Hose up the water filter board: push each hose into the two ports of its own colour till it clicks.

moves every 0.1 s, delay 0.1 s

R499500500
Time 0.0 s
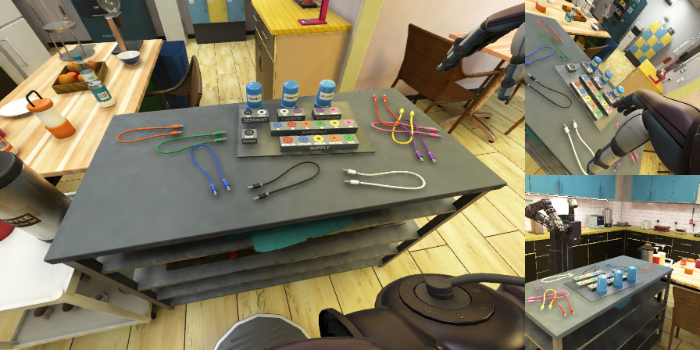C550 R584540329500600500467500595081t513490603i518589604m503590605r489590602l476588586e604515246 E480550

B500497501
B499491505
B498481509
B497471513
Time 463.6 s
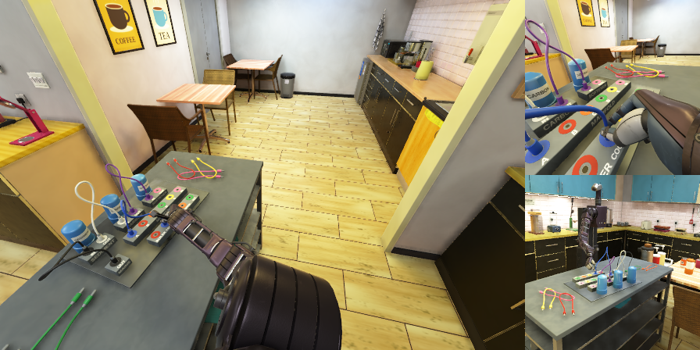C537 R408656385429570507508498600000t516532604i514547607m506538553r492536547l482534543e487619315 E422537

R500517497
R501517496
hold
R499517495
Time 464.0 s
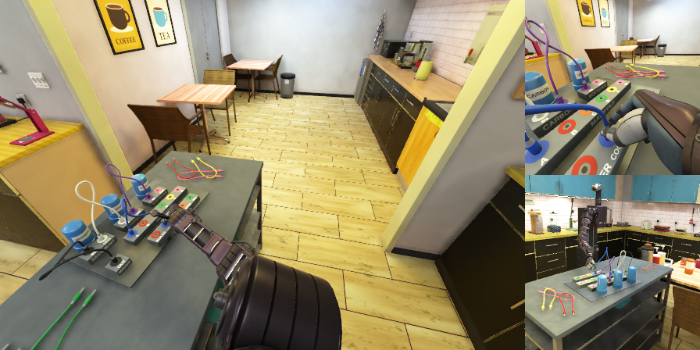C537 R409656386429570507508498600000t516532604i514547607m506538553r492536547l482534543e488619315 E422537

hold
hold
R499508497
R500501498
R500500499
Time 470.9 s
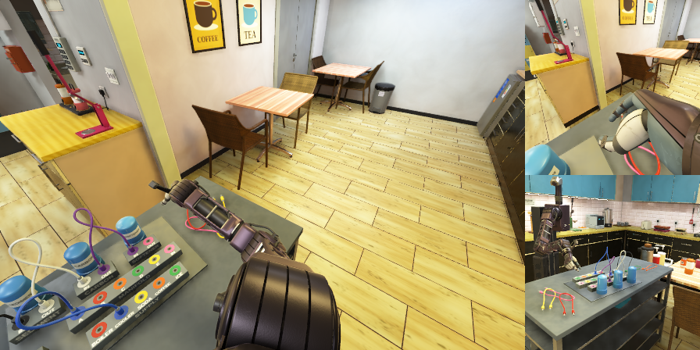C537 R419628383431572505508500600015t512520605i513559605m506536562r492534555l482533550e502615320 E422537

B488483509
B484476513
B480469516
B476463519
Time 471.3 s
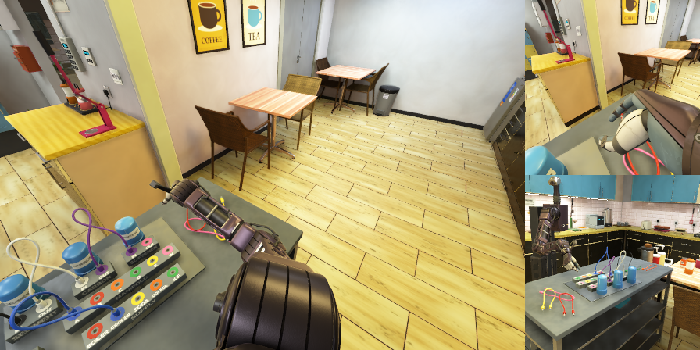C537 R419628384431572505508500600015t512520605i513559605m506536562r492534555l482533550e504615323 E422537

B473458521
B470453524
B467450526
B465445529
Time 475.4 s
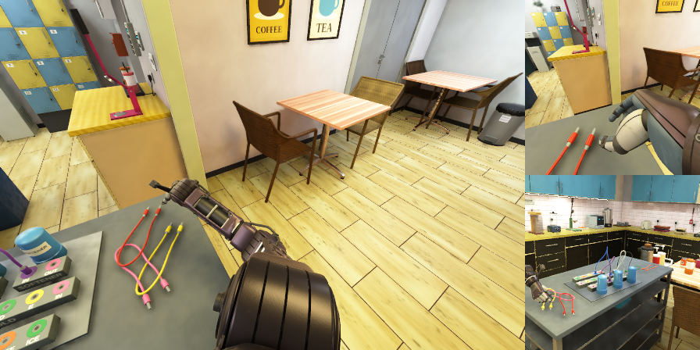C537 R419627383431572505508500600015t512520605i513559605m506536562r492534555l482533550e503615321 E422537

hold
hold
R498500499500496497500
R496499499500492494500
R494498500500489491500
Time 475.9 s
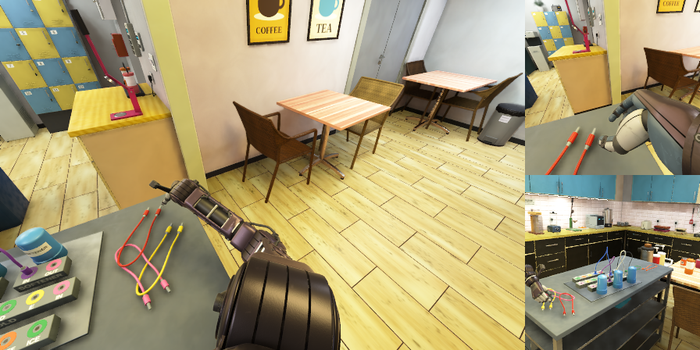C537 R419628383432573504506500600015t512520605i513559605m506536562r492534555l482533550e503614322 E422537

R493498500501487489500
R491498500501486488500
R491498500502485488500
R491497500502485488500
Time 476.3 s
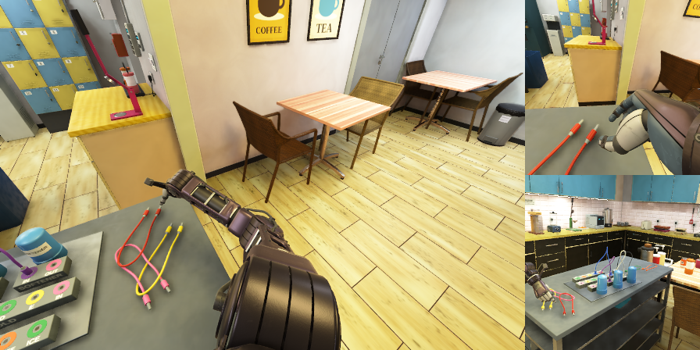C537 R416628383444582493488500599015t512520605i513559605m506536562r492534555l482533550e501607328 E422537

R491498499503486488500
R489498499504485489500
R488498499504485489500
R488498499505486489500
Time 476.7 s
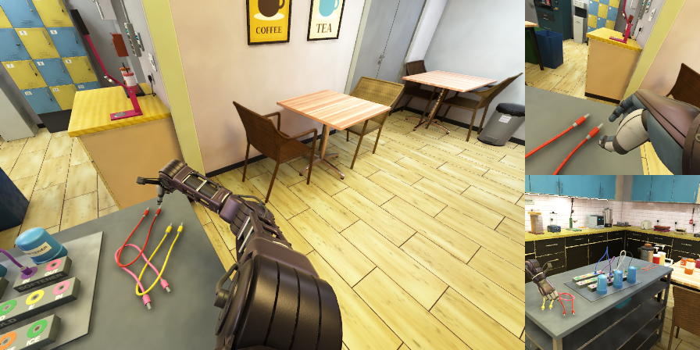C537 R412627384464592486464500593015t512520605i513559605m506536562r492534555l482533550e493598333 E422537

R488498499506486489500
R487498498506485490500
R486499498507485490500
R486499498507486491500
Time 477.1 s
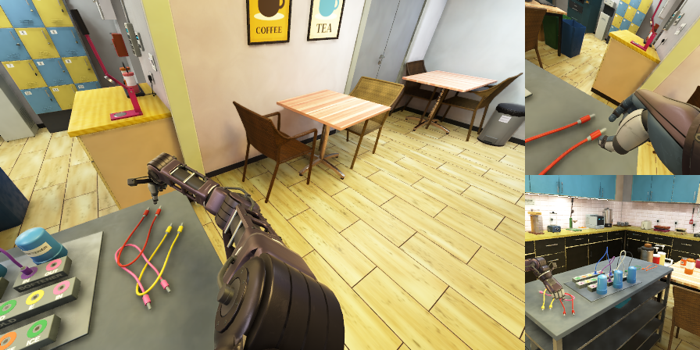C537 R408627384480597487447500585015t512520605i513559605m506536562r492534555l482533550e486594334 E422537

R487499498508486491500
R488499498508485491500
R489500497509485492500
R490501497509486492500
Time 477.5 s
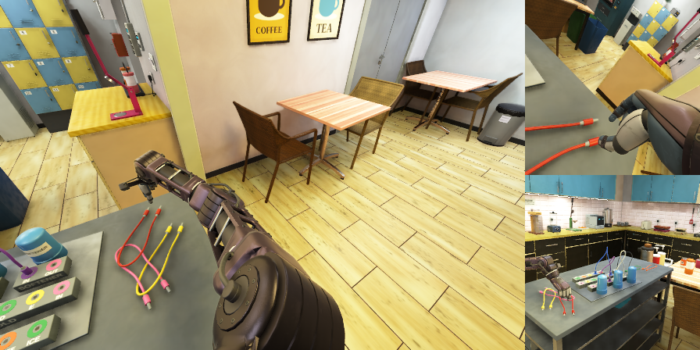C537 R403627384496600495430500571015t512520605i513559605m506536562r492534555l482533550e478590333 E422537

R491501498510486493500
R491501497510485494500
R493502497510485494500
R494502497511486494500
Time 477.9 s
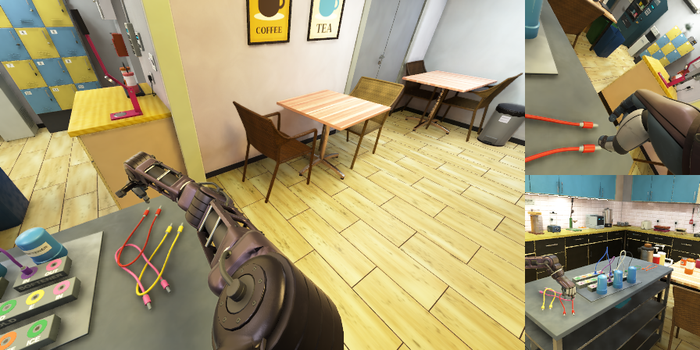C537 R399628384506599509416500555015t512520605i513559605m506536562r492534555l482533550e472588331 E422537

R495503497511486495500
R496503497511485496500
R497503497511486496500
R498504497512486497500
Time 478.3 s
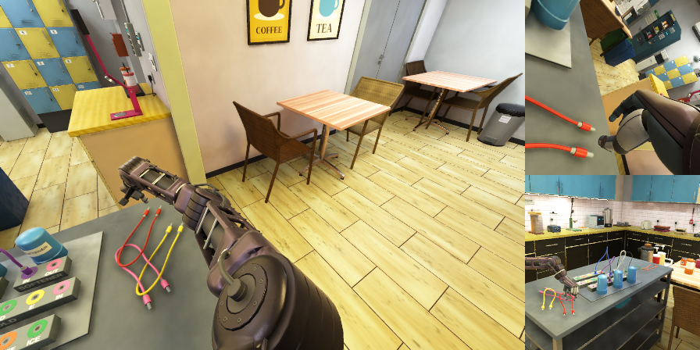C537 R396629384510596527406500535015t512520605i513559605m506536562r492534555l482533550e471588331 E422537

R498504497512485498500
R500505497512485498500
R500505497512486498500
R500506497512486499500
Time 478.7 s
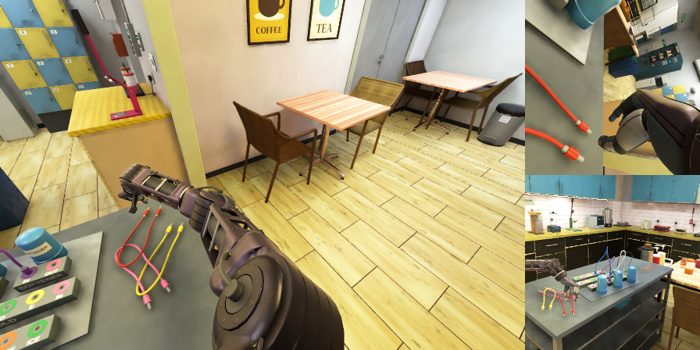C537 R395631383506589545401500515015t512520605i513559605m506536562r492534555l482533550e475591331 E422537

R500507497512485500500
R501507498512485501500
R501508498511486501500
R501511498510488501500
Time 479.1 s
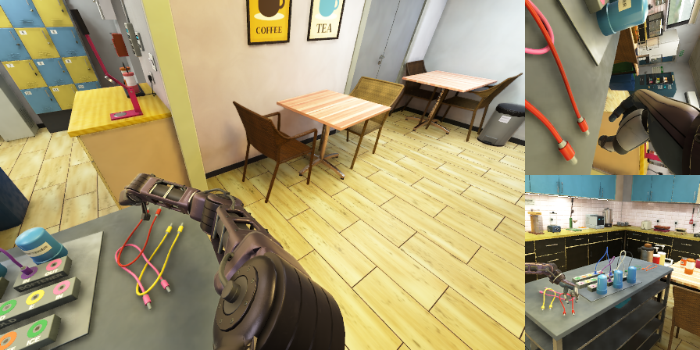C537 R395634383496580560400500493015t512520605i513559605m506536562r492534555l482533550e480593332 E422537

R501513498508490502500
R500513499505494501500
R500512499
R500507498
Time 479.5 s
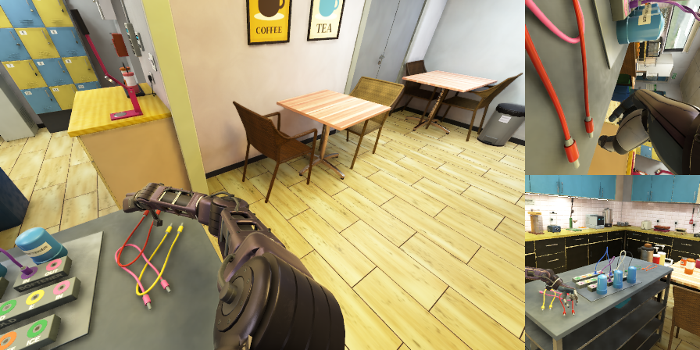C537 R394640383485572568402500478015t512520605i513559605m506536562r492534555l482533550e482596331 E422537

hold
hold
hold
R500501499499504500500t500504499i500498500
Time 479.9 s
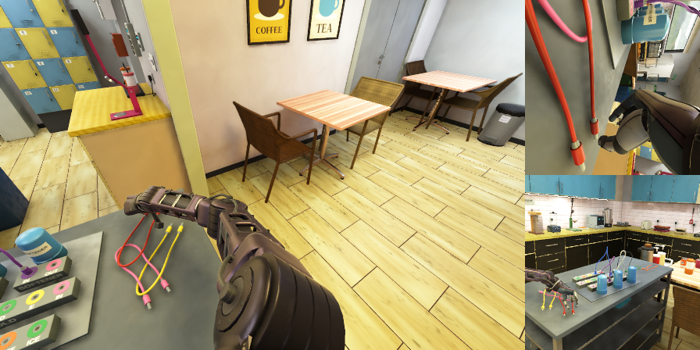C537 R394641383485572568402500478015t512520605i513559605m506536562r492534555l482533550e482596331 E422537

R499503500499508500500t501511498i501492499m499500499r500500499l500500499
R499506500499511500500t500505499i500497499m499500500r499500500l500500501
R499508500499512500500t500498500i500501500m500500501
R499509500499511500500i499503501r500500501
